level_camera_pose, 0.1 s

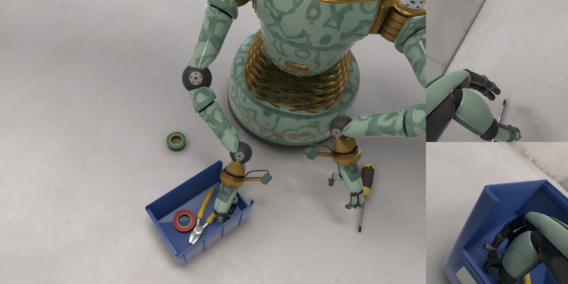R 48 914 304, 13 98 -16, -63 -5 -78, 0, tips 15 27 91, 17 43 92, 6 37 56. L 336 824 336, -1 100 0, -52 0 86, 57, tips 13 -4 104, 18 -74 105, 3 -73 105. Camera 944, 1 86 51, 100 -1 0
R512728326513598484437495422000t500500500i500500500m500500500 L584706334499600500448500586057t500500500i500500500m500500500

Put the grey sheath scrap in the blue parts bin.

R512735326513598484437495422000t500507497i500494496m500500498 L584706334499600500448500586056
